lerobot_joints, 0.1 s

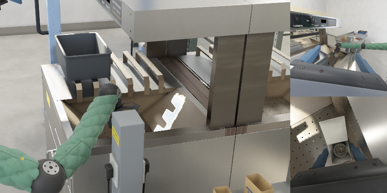R joints 65 19 -68 83 -133 95 67, 920 -10 162, 29 -12 -95, -23 -97 5, 68. L joints 19 43 40 125 -69 82 -26, 536 490 600, 58 -81 -7, -81 -56 -17, 110. Torso joints 635. Camera 442 -1615 1149, 29 85 -43, 95 -31 3
{"right_j1.pos": 65.4, "right_j2.pos": 18.9, "right_j3.pos": -67.8, "right_j4.pos": 82.5, "right_j5.pos": -133.5, "right_j6.pos": 95.0, "right_j7.pos": 67.2, "right_grip.pos": 62, "left_j1.pos": 19.1, "left_j2.pos": 42.8, "left_j3.pos": 40.4, "left_j4.pos": 125.5, "left_j5.pos": -68.9, "left_j6.pos": 82.4, "left_j7.pos": -25.6, "left_grip.pos": 100, "t1.pos": 634.6}

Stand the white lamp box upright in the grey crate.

{"right_j1.pos": 65.5, "right_j2.pos": 18.9, "right_j3.pos": -67.8, "right_j4.pos": 82.4, "right_j5.pos": -133.4, "right_j6.pos": 95.1, "right_j7.pos": 67.1, "right_grip.pos": 48, "left_j1.pos": 19.2, "left_j2.pos": 42.8, "left_j3.pos": 40.4, "left_j4.pos": 125.4, "left_j5.pos": -68.9, "left_j6.pos": 82.4, "left_j7.pos": -25.6, "left_grip.pos": 100, "t1.pos": 634.6}
